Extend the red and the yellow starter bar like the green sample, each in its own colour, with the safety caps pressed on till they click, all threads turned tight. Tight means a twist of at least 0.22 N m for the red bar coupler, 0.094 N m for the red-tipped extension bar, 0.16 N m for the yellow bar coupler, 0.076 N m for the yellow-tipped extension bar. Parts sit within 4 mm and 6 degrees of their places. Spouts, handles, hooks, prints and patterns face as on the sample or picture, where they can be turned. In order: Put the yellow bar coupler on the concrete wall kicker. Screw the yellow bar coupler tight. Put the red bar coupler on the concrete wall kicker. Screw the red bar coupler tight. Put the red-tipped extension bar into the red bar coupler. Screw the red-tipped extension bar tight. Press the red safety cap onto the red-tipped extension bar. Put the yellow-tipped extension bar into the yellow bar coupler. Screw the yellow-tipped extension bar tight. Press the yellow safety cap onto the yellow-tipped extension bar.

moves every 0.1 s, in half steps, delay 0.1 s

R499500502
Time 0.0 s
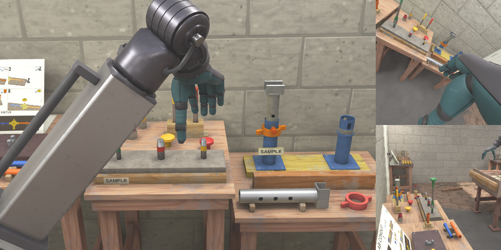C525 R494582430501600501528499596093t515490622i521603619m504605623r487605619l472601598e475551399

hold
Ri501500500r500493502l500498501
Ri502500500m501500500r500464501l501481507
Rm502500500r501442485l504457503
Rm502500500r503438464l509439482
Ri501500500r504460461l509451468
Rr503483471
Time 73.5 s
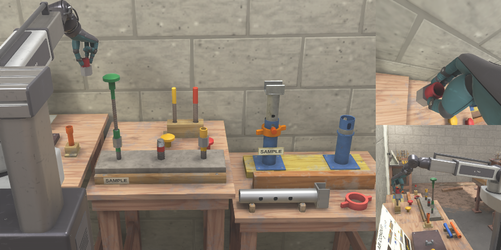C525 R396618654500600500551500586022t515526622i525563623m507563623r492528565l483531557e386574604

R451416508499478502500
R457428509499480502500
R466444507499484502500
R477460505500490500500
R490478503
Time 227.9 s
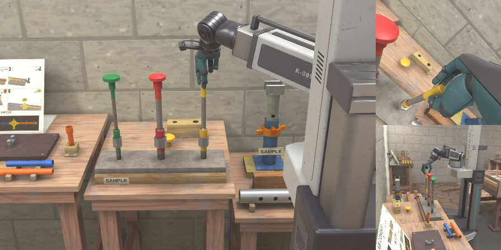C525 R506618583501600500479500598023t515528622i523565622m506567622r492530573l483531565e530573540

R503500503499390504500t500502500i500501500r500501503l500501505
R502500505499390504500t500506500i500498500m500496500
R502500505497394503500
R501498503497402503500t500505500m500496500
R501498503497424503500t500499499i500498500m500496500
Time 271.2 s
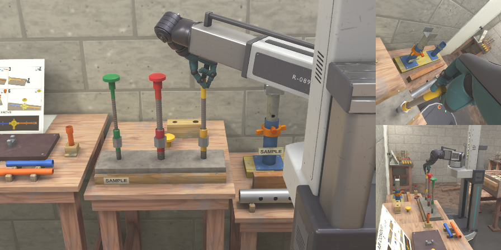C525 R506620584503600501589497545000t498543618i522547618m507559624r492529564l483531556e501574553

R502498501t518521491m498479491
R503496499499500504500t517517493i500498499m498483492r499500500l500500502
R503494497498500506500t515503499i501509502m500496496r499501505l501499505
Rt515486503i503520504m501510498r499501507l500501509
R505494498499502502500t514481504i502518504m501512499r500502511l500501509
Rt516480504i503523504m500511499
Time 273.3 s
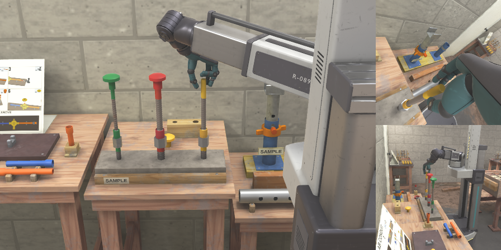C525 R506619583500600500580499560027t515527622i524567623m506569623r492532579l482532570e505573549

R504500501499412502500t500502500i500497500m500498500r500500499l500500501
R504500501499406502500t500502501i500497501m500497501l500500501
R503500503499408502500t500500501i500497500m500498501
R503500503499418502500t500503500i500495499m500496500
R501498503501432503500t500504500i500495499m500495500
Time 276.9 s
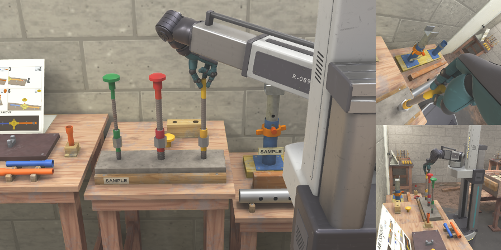C525 R506619584501600500589499545006t508535621i524551620m507561624r493528565l483531557e502573553

Ri500502501m500500499r500500499
R504498499t501497500i500503501m500502499
Rt502494500i500510502m500505499r500500503l500500503
Rt504491501i500518503m500508499r500499505l500500505
Rt505491501i501524502m500509499r499502509l500499507
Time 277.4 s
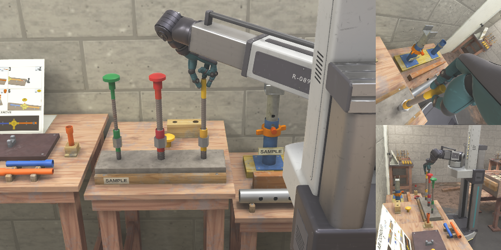C525 R506619584501600501590499544012t509532621i524553621m507565624r492528565l483531557e502573553

Rt504494501i499516501m500504500r499502507l500501508
Rt503498500i500504500r499501504
Ri500497500m500499500r500501503l500501504
R501496503500498500500t501498500i500499500m500502500r500501503
R501488503500492500500t500494501i500504500m500506500l500501502
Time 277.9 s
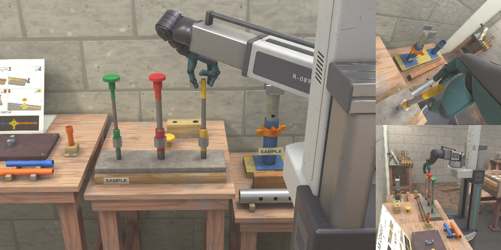C525 R506619583501600500590499544034t515524622i524573623m507572623r492530575l482531567e502573553

R502480505500484500500t500491500i500508500m500509500l500501502
R503476510499478502500t500489500i500510500m500510500l500501502
R501484522499472502500t500488500i500511500m500511500l500501502
R502500539500466500500t500490500i500510500m500510500
R500512551500464500500
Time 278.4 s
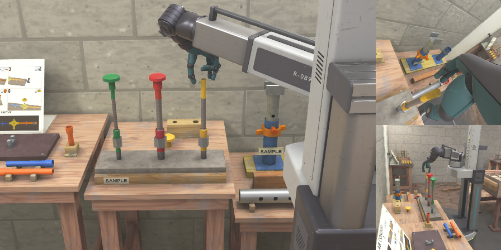C525 R506615586500600500580500560060t515510622i524585623m507585623r492531578l482532569e505570552

R498518554500462500500l500500501
R498518554500462500500
R499520552500462500500
R499520552499464502500
R497520552499464502500
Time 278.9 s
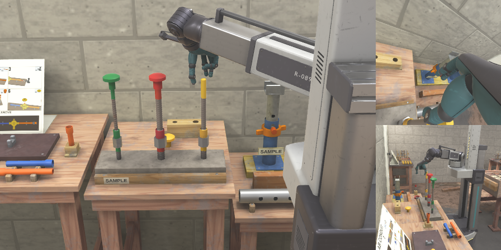C525 R505619598501600500558499582069t515506622i524589623m507590623r492531578l482532570e510573558

R496520554500464500500
R495522553502464501500
R495524553501462503500
R495524553499462502500
R493524552499462502500
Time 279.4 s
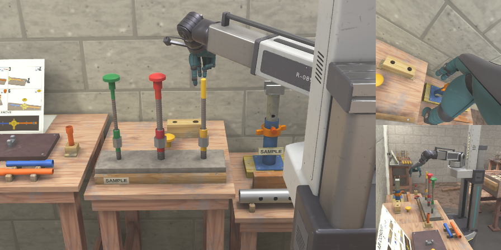C525 R503625613501600500524500597069t515506622i524590623m507590623r492531578l482532570e517579569

R491526552499462502500
R489528551499464502500
R487528550501464503500
R488530549501462503500
R486532548499462502500
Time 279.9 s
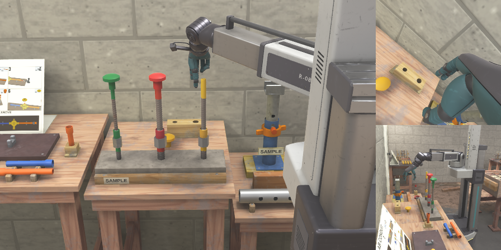C525 R500631625501600500494500600069t515506622i524590623m507590623r492531578l482532570e520583579

R482534547499464502500
R479534543499464502500
R478538539500462500500
R473542535499462502500
R471542528499462502500
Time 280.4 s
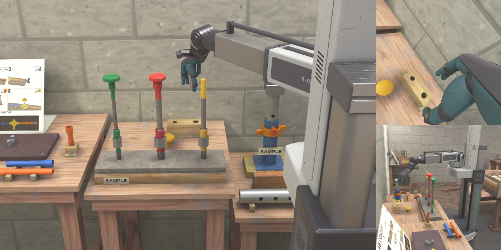C525 R495640637502600500461501592069t515506622i524590623m507590623r492531578l482532570e522591592

R469544521499464502500
R466546512499464502500
R465546503499464502500
R465548492499462502500
R465546486499462502500
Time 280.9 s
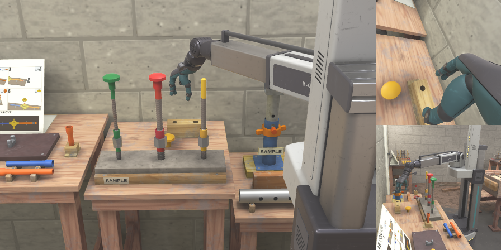C525 R486652641501600500432501574069t515506622i524590623m507590623r492531578l482532570e520601603

R467546480499464502500
R470546475499464502500
R474548472499464502500
R476548473499462502500
R481548476497464501500
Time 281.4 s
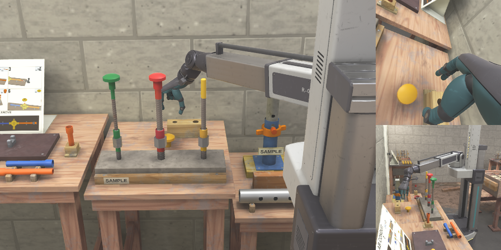C525 R477665635501600501412500547069t515506622i524590623m507590623r492531578l482532570e516612605

R487546481497470501500
R494540487500476500500
R498532493500480500500
R501518498499488502500
hold
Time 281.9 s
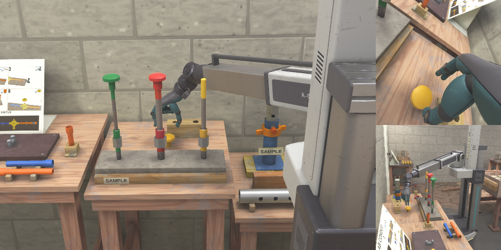C525 R473676631501600500402501522069t515506622i524590623m507590623r492531578l482532570e514622608

hold
R502500501
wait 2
R501512503
R500524500t500502500m500499500
R500534500498498499500t500505500i500496500m500495500
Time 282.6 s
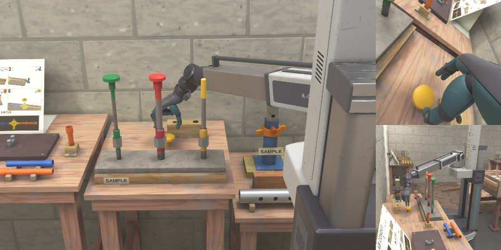C525 R473678631500600500402500520069t515506622i524590623m507590623r492531578l482532570e515624608

R500538500
R501536503500500500500i500495500m500495500
R502532501i500495500m500495500
R502524501t500501500i500494500m500495500
R502514501t500502500i500494500m500495500
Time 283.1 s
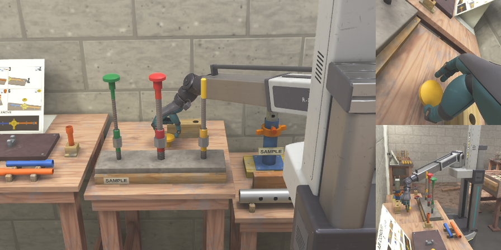C525 R473688631500600500402500520058t515511622i524584623m507584623r492531578l482532570e514632609

R502506501t500497500i500495500m500494500
Ri500495500m500494500
Ri500495500m500494500
Ri500495500m500494500
Ri500495500m500494500
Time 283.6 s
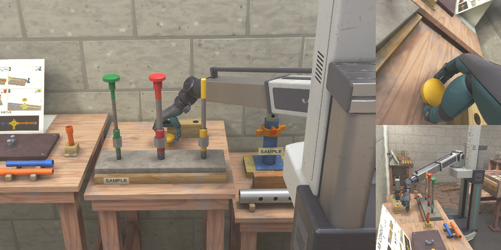C525 R473690631500600500402500520052t515508622i524575623m507575623r492531578l482532570e514634609

Ri500495500m500497500
Ri500495500m500500499
Rt501513499i499496499m500494498r500500498l501500499
Rt502525496i499491498m499488496r500499496l501499497
Rt502534493i498485497m499483495l502499496
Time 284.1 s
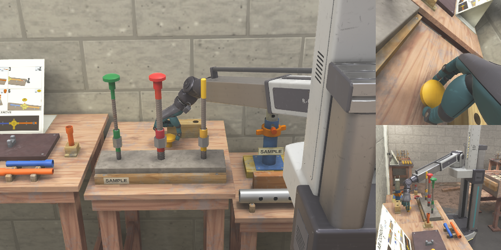C525 R473690631500600500402500520049t515508622i524571623m507572623r492531578l482532570e514634609

R502498501t502531493i498483497m499482494r500499496l502499496
R502490501i498482496r500499496l502500496
R502476501t501529492r500499496l501499496
R505452498r500499496l501499496
R508430496r500499496l500499496
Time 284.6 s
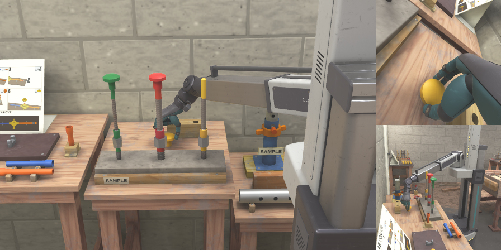C525 R473687631500600500402500520046t516511623i524572623m506572623r492530572l484531563e514632609

R516412491500498500500r500499496
R522402486t500529492r500499496l500500498
R527398482r500499496l500501498
R529398478
R530400474
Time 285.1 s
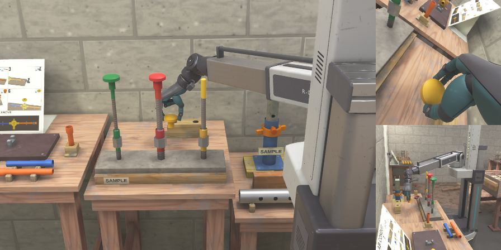C525 R477665627500600500402500519046t516511623i524572623m506572623r492528567l483530558e518612605

R532404473498498499500r500501498l501500499
R533404471
R534404467
R536406464500498500500r499501498
R536408462
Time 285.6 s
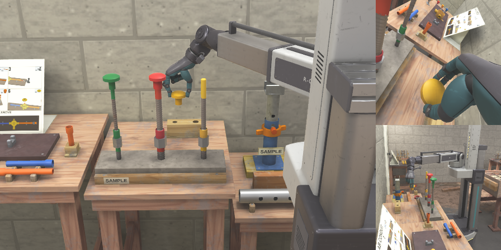C525 R486636618500600500402500518046t515511623i524572623m506572623r492528565l484531556e528585595

R538410458
R538412452
R539418448
R539422441
R539428435498498499500
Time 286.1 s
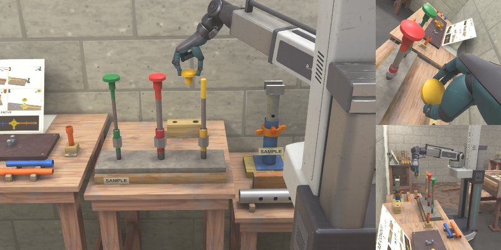C525 R495615607500600500401500517046t515512623i524572623m506572623r492529565l483531556e536570585

R539436429
R535452429
R532468433
R523484445499498502500
R515496461t499529492r500500498l500500501
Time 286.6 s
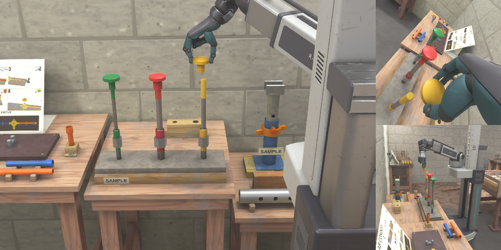C525 R504600588500600500401500516046t515512623i524572623m506572623r492529565l483531556e545558568

R509500480
R504500495498500499500
hold
hold
hold
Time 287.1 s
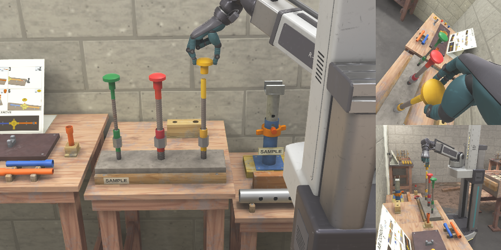C525 R506600583500600500401500516046t514512623i524572623m506572623r492529564l483530556e547558563

R501504503
R501508503
R499512502
R499512502
R501510504
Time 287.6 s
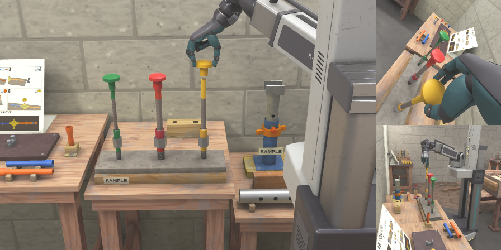C525 R506602583500600500401500516046t514512623i524572623m506572623r492529564l483530556e547560563

R501510504
R501512503t502529492
R502512501
R502510501
R501510503
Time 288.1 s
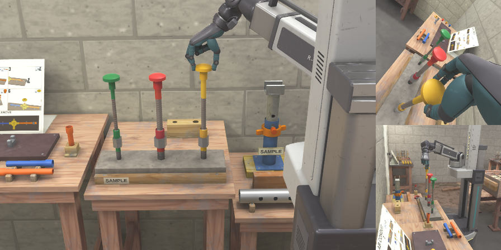C525 R505605583500600500401500516046t514512623i524572623m506572623r492529564l483530556e547562563

R501510503
R501512503
R501512503
R504512501
R504510501
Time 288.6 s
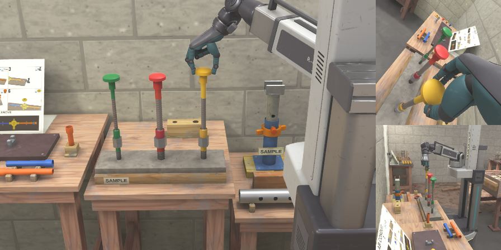C525 R505608583500600500401500516046t514512623i524572623m506572623r492529564l483530556e546564563

R501510503
R501510503
R502512501
R502512501
R501510503
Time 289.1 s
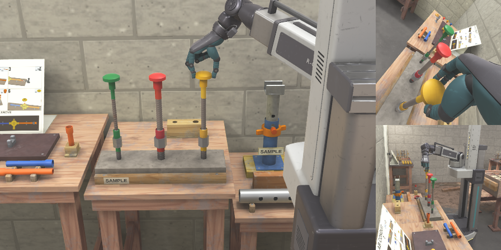C525 R505611583500600500401500516046t514512623i524572623m506572623r492529564l483530556e547567563

R503510503
hold
R501498503
hold
hold
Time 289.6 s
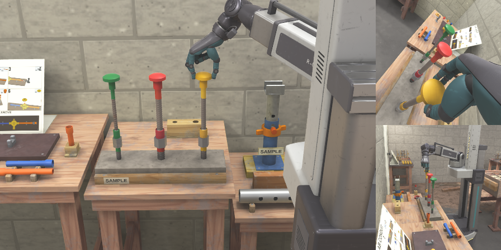C525 R505612583500600500401500516046t514512623i524572623m506572623r492529564l483530556e546568563

hold
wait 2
R504502501t504537488i497478495m500478491
R504504501t504542484i497475493m499475489
R501508503t504543484
R501510503
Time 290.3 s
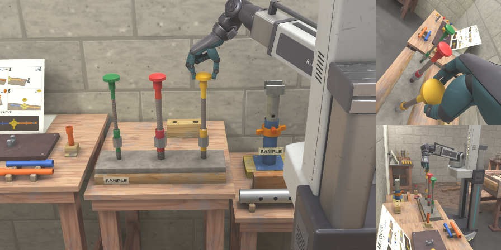C525 R505612583500600500401500516045t515512623i524572623m506572623r492529564l483530556e547568563

R501512503
R501516503
R501518503
R503520503t505543484i497476494
R503522503
R501524503
